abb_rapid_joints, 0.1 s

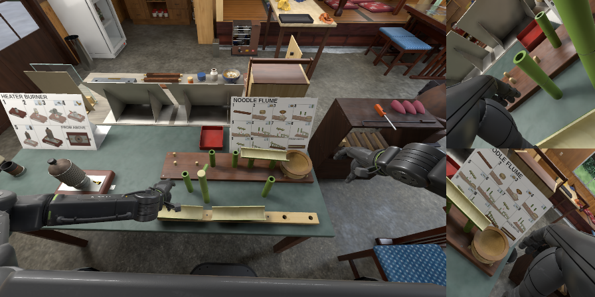R joints 101 93 -121 126 49 -46 49, 423 -369 290, 0 0 -100, 100 1 0, 72, tips 13 -3 105, 18 81 106, 3 82 106, -11 82 102, -23 82 89. L joints 48 58 -101 119 1 -62 98, 387 213 112, 1 1 -100, -100 -5 -1, 81, tips 12 10 103, 17 -88 105, 3 -89 105, -11 -89 102, -23 -87 86. Torso joints 909. Base. Camera 127 1 769, 61 2 -80, 3 -100 0
T_ROB_R: MoveAbsJ [100.9,93.4,-121.3,126.2,48.9,-45.6,49.1], vmax, fine, tool0;
T_ROB_R: g_MoveTo 72.1;
T_ROB_R: Set_thumb [12.8,-3.1,104.7];
T_ROB_R: Set_index [17.7,81.4,105.5];
T_ROB_R: Set_middle [3.2,81.9,105.5];
T_ROB_R: Set_ring [-10.6,82.3,102.4];
T_ROB_R: Set_little [-23.3,82.0,88.8];
T_ROB_L: MoveAbsJ [47.7,58.3,-101.5,119.1,0.8,-62.5,97.8], vmax, fine, tool0;
T_ROB_L: g_MoveTo 80.6;
T_ROB_L: Set_thumb [12.3,9.9,103.4];
T_ROB_L: Set_index [17.4,-87.8,104.7];
T_ROB_L: Set_middle [3.0,-88.5,105.5];
T_ROB_L: Set_ring [-10.8,-89.1,101.9];
T_ROB_L: Set_little [-23.2,-87.5,86.0];
Set_torso [908.7];
Set_base [0.0,0.0,0.0];

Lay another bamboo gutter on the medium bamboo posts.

T_ROB_R: MoveAbsJ [100.9,93.3,-121.3,126.2,48.9,-45.6,49.2], vmax, fine, tool0;
T_ROB_R: Set_thumb [12.9,-3.3,104.7];
T_ROB_R: Set_index [17.7,81.8,105.5];
T_ROB_R: Set_middle [3.3,81.7,105.5];
T_ROB_R: Set_ring [-10.7,82.2,102.4];
T_ROB_R: Set_little [-23.1,81.9,88.8];
T_ROB_L: MoveAbsJ [42.7,56.8,-104.0,118.4,-7.3,-61.8,101.2], vmax, fine, tool0;
T_ROB_L: Set_thumb [12.4,10.1,103.9];
T_ROB_L: Set_index [17.4,-88.0,104.6];
T_ROB_L: Set_middle [3.0,-88.7,105.5];
T_ROB_L: Set_ring [-10.7,-88.5,102.3];
T_ROB_L: Set_little [-23.1,-87.5,86.0];
